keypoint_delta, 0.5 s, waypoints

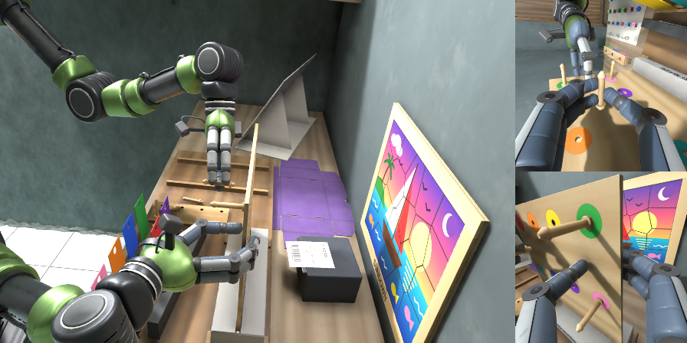R 10 386 457, 85 0 53, 53 0 -85, 30, tips 0 -25 145, 12 23 147, -12 23 146. L -35 366 590, 8 42 -90, 4 91 42, 4, tips 0 11 145, 12 -11 147, -12 -9 147. Base. Camera 614, 5 50 86, 100 -9 0

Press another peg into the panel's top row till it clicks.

R500500500502500496498500503t500500500i500500500m500500500 L520483459496458480497464490t500494497i500506498m500507497 B500500500
